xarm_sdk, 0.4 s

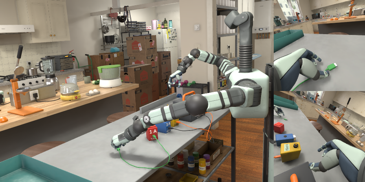R 456 -300 229, -4 36 -93, 100 8 -1, 29, tips 13 11 105, 13 68 105, 5 37 63, -9 34 55. L 700 260 41, 27 -58 -77, -91 -41 0, 23, tips 12 -14 105, 13 -64 105, 5 -36 62, -8 -34 55. Base. Camera 286 1459 573, 24 -95 -20, -97 -23 -7
right.set_servo_cartesian([456.4, -300.4, 229.1, -179.3, -21.4, 94.4])
right.set_gripper_position(304)
right.move_thumb(12.6, 10.7, 104.7)
right.move_index(12.6, 67.7, 105.4)
right.move_middle(5.0, 36.7, 62.6)
right.move_ring(-8.6, 34.2, 55.1)
left.set_servo_cartesian([699.8, 260.4, 40.8, -179.8, -39.9, -65.6])
left.set_gripper_position(243)
left.move_thumb(12.3, -14.5, 104.7)
left.move_index(12.6, -64.1, 105.2)
left.move_middle(5.1, -36.1, 62.0)
left.move_ring(-8.2, -33.8, 55.1)
base.move(0.0, 0.0, 0.0)

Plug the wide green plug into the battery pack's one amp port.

right.set_servo_cartesian([456.2, -300.3, 229.2, -179.3, -21.4, 94.4])
right.set_gripper_position(307)
right.move_thumb(12.2, 9.9, 104.4)
right.move_index(12.5, 67.7, 105.5)
right.move_middle(5.0, 36.7, 62.7)
left.set_servo_cartesian([700.6, 259.2, 37.0, -179.7, -39.9, -65.5])
left.move_thumb(12.3, -14.5, 104.8)
left.move_index(12.7, -64.3, 105.2)
left.move_middle(5.1, -36.1, 62.2)
left.move_ring(-8.2, -33.5, 55.0)
base.move(0.1, 0.0, 0.0)
